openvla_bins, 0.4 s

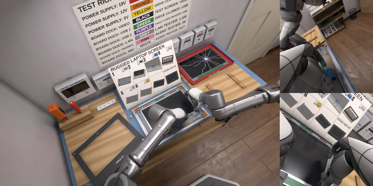R 301 55 960, 9 50 86, -43 -76 49, 27, tips 15 21 122, 17 81 124, 6 47 80, -11 43 72. L 226 176 912, 18 58 79, -87 46 -14, 20, tips 15 -25 122, 17 -76 123, 7 -47 80, -11 -43 71. Base. Camera 1726, -10 -52 -85

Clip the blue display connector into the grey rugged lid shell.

128 128 128 128 128 128 65 128 128 128 128 128 128 128 128 128 128 128 128 127 128 127 138 118 132 51 128 128 128 128 128 128 128 128 128 128 128 128 128 128 128
